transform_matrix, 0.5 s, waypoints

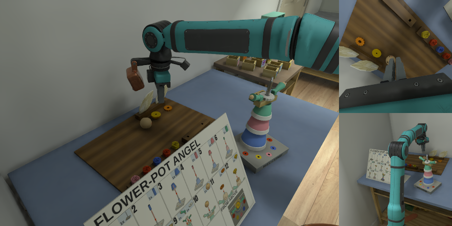R 823 164 165, 0 0 -100, -86 51 0, 5. Base. Camera 309 607 586, 59 -56 -58, -68 -73 1
matrix: -0.513 -0.858 0.000 0.823 -0.858 0.513 0.002 0.164 -0.002 0.001 -1.000 0.165; gripper: 0.005
base: 0.000 0.000 0.000

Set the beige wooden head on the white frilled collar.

matrix: -0.417 -0.909 0.000 0.829 -0.909 0.417 0.024 0.166 -0.022 0.010 -1.000 0.159; gripper: 0.049
